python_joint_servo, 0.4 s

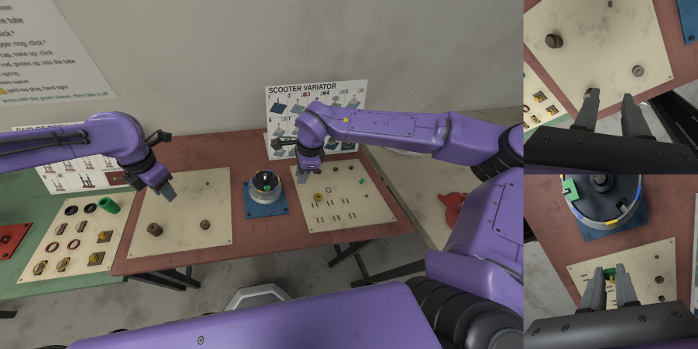R joints 116 52 67 115 74 99 -55, 449 -189 139, -1 -1 -100, 99 -11 -1, 18. L joints 150 45 35 121 -34 -82 -146, 425 215 176, 0 0 -100, -62 -78 0, 34. Torso joints 703. Base. Head -9 53. Camera 124 -11 605, 60 -9 -80, -15 -99 0
right.servo_j([2.028, 0.903, 1.163, 2.010, 1.283, 1.722, -0.958])
right.gripper.move(0.018)
left.servo_j([2.625, 0.792, 0.611, 2.104, -0.596, -1.431, -2.545])
left.gripper.move(0.034)
torso.move(0.703)
base.move(0.000, 0.000, 0.000)
head.move(-0.150, 0.919)

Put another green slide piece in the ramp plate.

right.servo_j([2.005, 0.627, 1.210, 1.788, 1.379, 1.695, -1.447])
right.gripper.move(0.000)
left.servo_j([2.625, 0.792, 0.611, 2.103, -0.595, -1.431, -2.545])
